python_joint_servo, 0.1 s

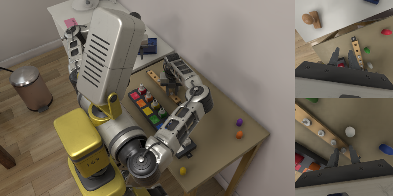R joints 96 -13 -106 65 -76 78 22, 424 131 28, 0 0 -100, 81 -59 0, 31. L joints 94 76 -81 111 96 -102 -89, 378 360 130, 0 0 -100, 82 -57 0, 28. Torso joints 355. Base. Camera -85 -517 962, 32 56 -76, 83 -55 -6
right.servo_j([1.684, -0.230, -1.848, 1.127, -1.335, 1.353, 0.377])
right.gripper.move(0.031)
left.servo_j([1.636, 1.335, -1.407, 1.944, 1.672, -1.781, -1.554])
left.gripper.move(0.028)
torso.move(0.355)
base.move(0.000, 0.000, 0.000)

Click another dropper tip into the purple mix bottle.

right.gripper.move(0.000)
